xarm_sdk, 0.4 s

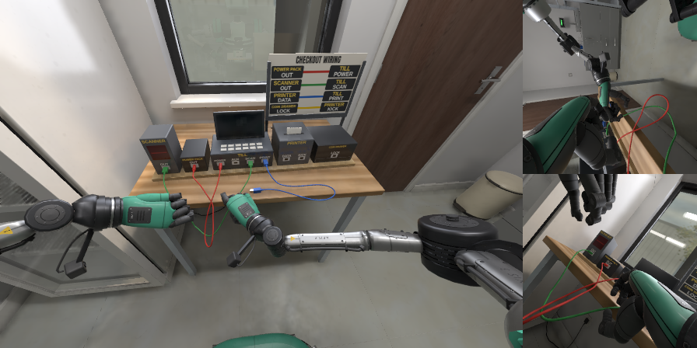R 509 59 800, 56 37 -74, 62 41 67, 14, tips 17 26 106, 17 68 107, 6 43 74, -10 41 64, -21 39 60. L 447 172 895, 72 -22 -65, 29 96 0, 17, tips 17 -24 106, 17 -70 108, 7 -43 74, -10 -40 66, -21 -39 59. Base. Head -6 34. Camera 151 -9 1283, 73 -8 -68, -10 -100 1
right.set_servo_cartesian([508.6, 59.2, 799.7, 138.2, 0.1, 123.7])
right.set_gripper_position(126)
right.move_thumb(17.3, 26.3, 106.2)
right.move_index(17.5, 67.7, 107.5)
right.move_middle(6.3, 43.3, 74.1)
right.move_ring(-10.0, 41.0, 64.3)
right.move_little(-21.4, 39.3, 59.6)
left.set_servo_cartesian([447.5, 172.2, 894.7, -179.9, 49.3, 163.0])
left.set_gripper_position(151)
left.move_thumb(17.0, -24.4, 106.3)
left.move_index(16.9, -69.6, 107.8)
left.move_middle(6.6, -43.2, 74.2)
left.move_ring(-9.9, -39.7, 66.5)
left.move_little(-21.5, -39.1, 59.2)
base.move(0.0, 0.0, 0.0)
head.move(-5.7, 34.5)

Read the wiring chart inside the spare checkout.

right.set_servo_cartesian([499.7, 51.9, 805.7, 138.1, 0.1, 123.7])
right.set_gripper_position(130)
right.move_thumb(17.2, 26.0, 106.3)
right.move_index(17.0, 68.2, 107.4)
right.move_middle(6.5, 43.2, 74.5)
right.move_ring(-10.0, 39.9, 65.9)
right.move_little(-21.1, 38.6, 59.6)
left.move_thumb(17.0, -24.5, 106.3)
left.move_index(16.8, -69.9, 107.6)
left.move_middle(6.6, -43.2, 74.3)
left.move_ring(-10.0, -40.3, 66.3)
left.move_little(-20.9, -39.1, 59.0)
base.move(0.0, -0.1, 0.0)
head.move(-5.8, 34.5)
